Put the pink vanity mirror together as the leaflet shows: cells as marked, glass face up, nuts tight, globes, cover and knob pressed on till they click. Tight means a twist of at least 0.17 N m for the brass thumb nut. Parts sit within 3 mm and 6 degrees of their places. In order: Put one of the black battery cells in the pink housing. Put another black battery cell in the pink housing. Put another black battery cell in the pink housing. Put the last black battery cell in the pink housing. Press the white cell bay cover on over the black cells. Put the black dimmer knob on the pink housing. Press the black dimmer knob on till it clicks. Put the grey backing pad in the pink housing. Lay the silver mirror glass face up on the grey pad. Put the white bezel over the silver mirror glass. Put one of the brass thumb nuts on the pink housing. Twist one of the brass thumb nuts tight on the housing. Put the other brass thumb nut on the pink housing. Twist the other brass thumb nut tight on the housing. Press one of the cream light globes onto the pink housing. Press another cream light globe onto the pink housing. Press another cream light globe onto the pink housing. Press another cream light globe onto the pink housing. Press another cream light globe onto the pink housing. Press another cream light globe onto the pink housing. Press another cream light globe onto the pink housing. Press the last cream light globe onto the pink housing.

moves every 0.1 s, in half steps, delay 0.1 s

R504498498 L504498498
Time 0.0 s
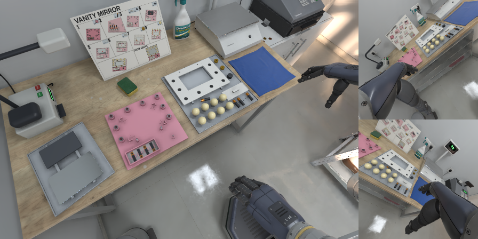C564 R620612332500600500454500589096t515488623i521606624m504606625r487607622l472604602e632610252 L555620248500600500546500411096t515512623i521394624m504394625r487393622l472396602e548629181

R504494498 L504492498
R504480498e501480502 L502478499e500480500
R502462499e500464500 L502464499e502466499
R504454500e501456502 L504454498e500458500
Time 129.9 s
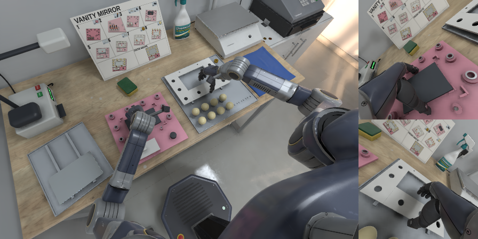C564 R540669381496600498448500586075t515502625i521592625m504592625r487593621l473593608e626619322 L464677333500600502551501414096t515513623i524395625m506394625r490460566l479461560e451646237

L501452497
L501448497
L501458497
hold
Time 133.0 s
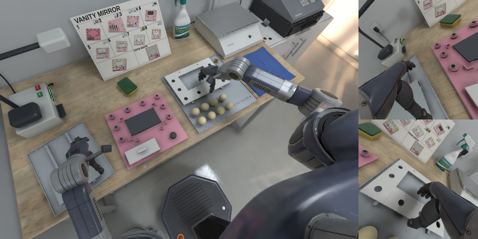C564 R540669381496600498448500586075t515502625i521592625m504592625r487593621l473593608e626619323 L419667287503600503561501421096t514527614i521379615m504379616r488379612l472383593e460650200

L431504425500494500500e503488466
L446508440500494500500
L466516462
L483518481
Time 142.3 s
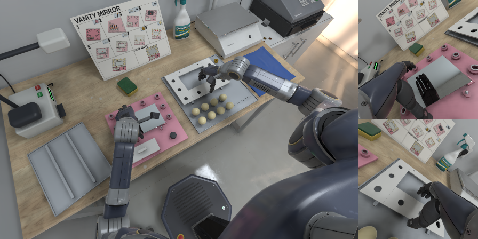C564 R540669382496600498448500586075t515502625i521592625m504592625r487593621l473593608e626619322 L456668324506600508545504411096t515525616i521382616m504380617r488379613l472384594e455651225

L423462417496512502500e492494447
L423462417496514502500e487488449
L423462417497512503500e482484453
L423462417497512503500e477480456
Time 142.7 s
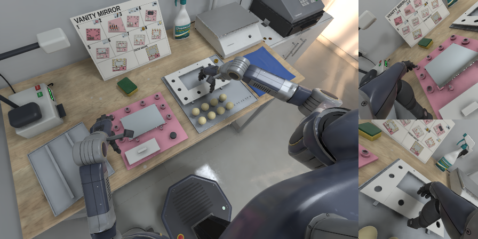C564 R540669381496600498448500586075t515502625i521592625m504592625r487593621l473593608e626619322 L439660306504600506536504407096t515525616i521381615m504380617r488379613l472384594e455650212

L423462417496512502500e473474457
L423462417496512502500e472470460
L423464417497512503500e472468460
L425464421497512503500
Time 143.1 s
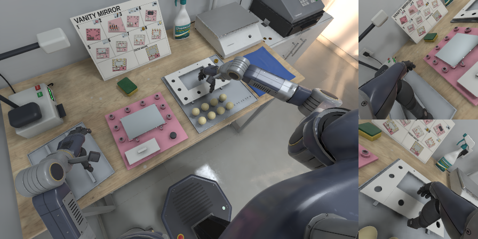C564 R540669381496600498448500586075t515502625i521592625m504592625r487593621l473593608e626619322 L421651288502600503527503404096t515525616i521381615m504380617r488379613l472384594e450645202

L434466428496510502500
L446472438496508502500
L460480456498506501500
L472486471498504501500
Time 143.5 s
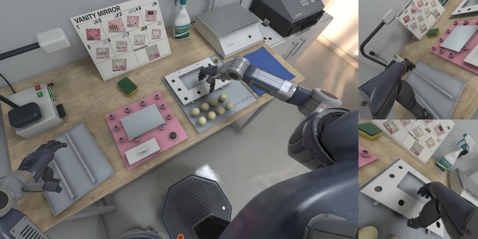C564 R540669381496600498448500586075t515502625i521592625m504592625r487593621l473593608e626619323 L406644272501600501519501402096t515525616i521381615m504380617r488379613l472384594e444638195

L487492484
hold
hold
hold
hold
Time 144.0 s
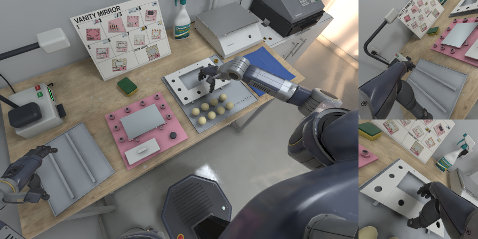C564 R540669381496600498448500586075t515502625i521592625m504592625r487593621l473593608e626619323 L402642268500600500518500402096t515525616i521381615m504380617r488379613l472384594e443636194

hold
L504500498
hold
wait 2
R504518498
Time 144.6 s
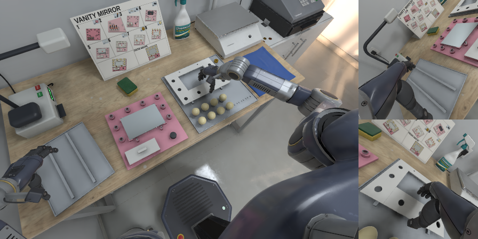C564 R540669381496600498448500586075t515502625i521592625m504592625r487593621l473593608e626619323 L403642268500600500518500402096t515525616i521381615m504380617r488379613l472384594e443636194

R504536500500502500500e497514493
R504538498e497514493
R502528499e495512493
R501514497e497508497
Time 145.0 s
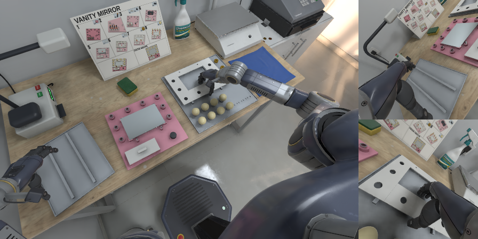C564 R541676381496600498449500586075t515502625i521592625m504592625r487593621l473593608e625621321 L403642269500600500518500402096t515525616i521381615m504380617r488379613l472384594e443636194

R501504497e500502500
hold
hold
Rt500502500i500496500m500496500r500495500l500498501
Rt500503500i500495500m500495500r500494500l500497501
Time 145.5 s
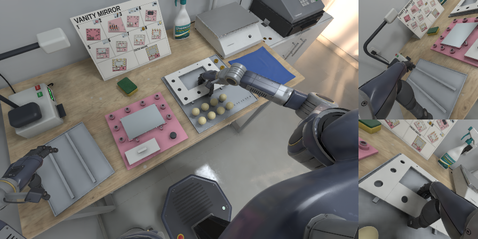C564 R541677381496600498449500586075t515502625i521592625m504592625r487593621l473593608e625622321 L402642268500600500518500402096t515525616i521381615m504380617r488379613l472384594e443636194

Ri500495500m500495500r500494500l500497501
Rt500503500i500495500m500495500r500494500l500494501
Rt500503500i500495500m500495500r500495500l500494500
Rt500503500i500495500m500495500r500495500l500495500
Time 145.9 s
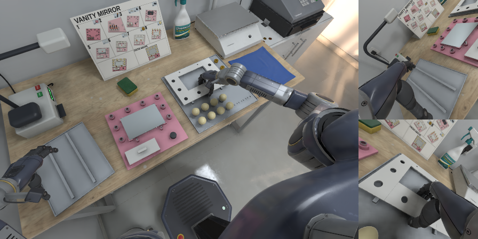C564 R541677381496600498449500586066t515505625i521586625m504586625r487586621l473588609e625622321 L402642269500600500518500402096t515525616i521381615m504380617r488379613l472384594e443636194

Rt500498500i500495500m500495500r500495500l500496500
Rt500503500i500499500m500499500r500499500l500496500
Rt500512500i500497500
Rt501521499i500494499m500499499r500499500
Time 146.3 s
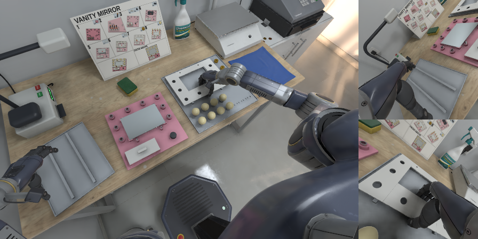C564 R541677381496600498449500586063t515503625i521581625m504581625r487581621l473581609e625622321 L403642269500600500518500402096t515525616i521381615m504380617r488379613l472384594e443636194

Rt501520499i500492499m500496499
Rt500519498i500489499m500493499l500499500
R500496500i500488499l500498500
R502484499
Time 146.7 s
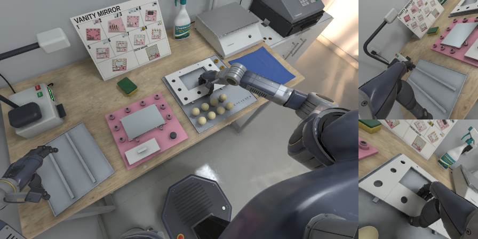C564 R541677381496600498449500586060t516508625i521582625m504583625r487583621l473579609e625622321 L403642269500600500518500402096t515525616i521381615m504380617r488379613l472384594e443636194

R499470498501498502500
R485456491503488501500
R468450481502476499500
R448462470500460500500e486464534
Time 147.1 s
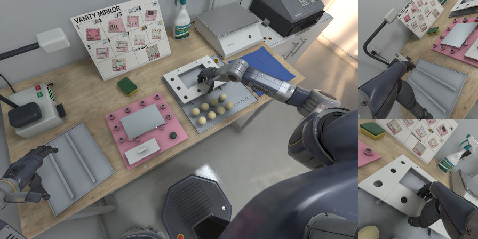C564 R538670380497600498444500583060t516507624i521582625m504582625r487582621l473578609e625620322 L403642269500600500518500402096t515525616i521381615m504380617r488379613l472384594e443636194

R429480461500448500500
R424490459502442499500
R421492458503440501500
R423494457501442502500
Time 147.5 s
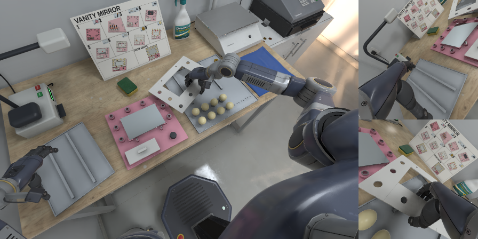C564 R523666372499600497416500554060t516507624i521582625m504582625r487582621l473578609e620614330 L402642269500600500518500402096t515525616i521381615m504380617r488379613l472384594e443636194

R425494456500442500500e440488537
R424494459500440500500e432490535
R424494459501440502500e424498530
R426494458501442502500e417502525
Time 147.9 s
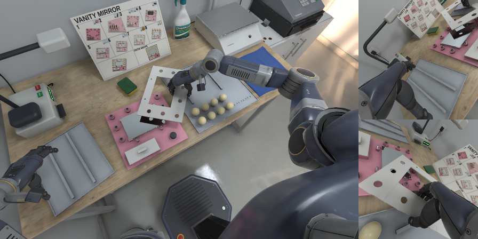C564 R505665363500600497401501511060t515507624i521582625m504582625r487582621l473578609e607611338 L403642268500600500518500402096t515525616i521381615m504380617r488379613l472384594e443636194

R426492460499444503500e411498521 L502498499
R432494462498448501500
R440496467500454500500
R451500471501462502500
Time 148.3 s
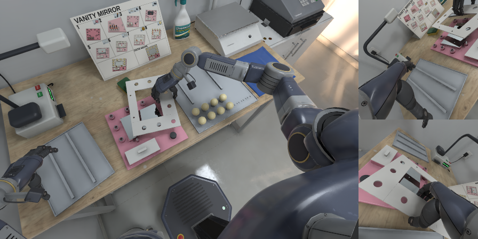C564 R489664355502600496405501470060t515507624i521582625m504582625r487582621l473578609e588611343 L402642269500600500518500402096t515525616i521381615m504380617r488379613l472384594e443636194

R462504477499470503500
R478510485499480503500
R492516492501490502500
R499510498
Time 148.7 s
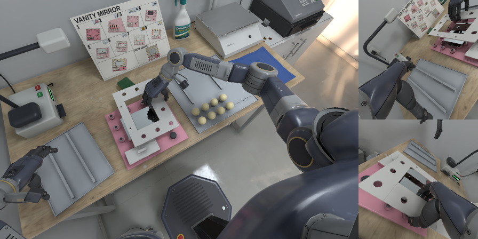C564 R481666351502600496413500451060t515507624i521582625m504582625r487582621l473578609e574611343 L402643268500600500518500402096t515525616i521381615m504380617r488379613l472384594e443636194

R502502499
hold
R504498498498500501500
hold
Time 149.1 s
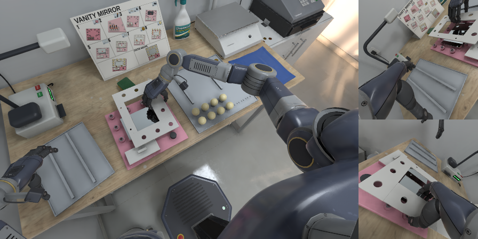C564 R481667351502600497413500451060t515507624i521582625m504582625r487582621l473578609e574612343 L402642269500600500518500402096t515525616i521381615m504380617r488379613l472384594e443636194

hold
R502504499496500500500
R500512500490498498500
R500516500490498498500
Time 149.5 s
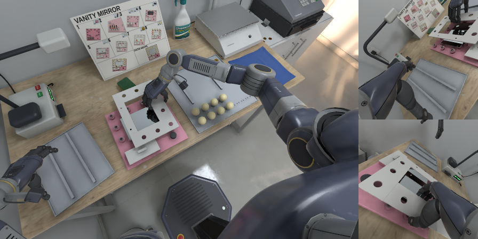C564 R481668351503600494413499451060t515507624i521582625m504582625r487582621l473578609e573612342 L402642268500600500518500402096t515525616i521381615m504380617r488379613l472384594e443636194

R500518500495498498500
R502514499497498499500
R502510499
hold
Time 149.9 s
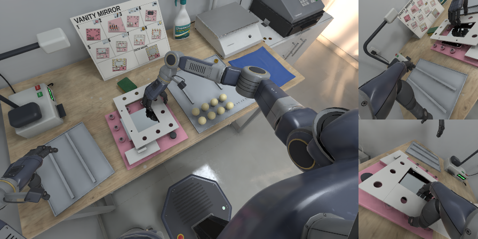C564 R480672351505599490414499449060t515507624i521582625m504582625r487582621l473578609e569614341 L402643269500600500518500402096t515525616i521381615m504380617r488379613l472384594e443636194

hold
hold
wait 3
R504500500
hold
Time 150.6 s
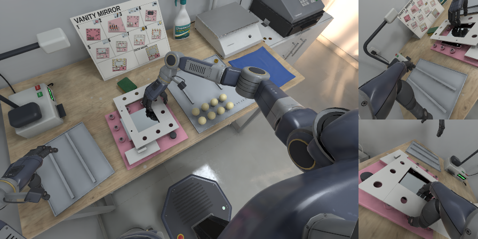C564 R480673351504599490414499449060t515507624i521582625m504582625r487582621l473578609e569614341 L402642269500600500518500402096t515525616i521381615m504380617r488379613l472384594e443636194

hold
R504498498
hold
Li500500501
Lt500497502i500503503m500502501r500501501
Lt501493505i500509507m500507504r500505503l500501501
Lt501489506i501510506m500511506r500508506l500505504
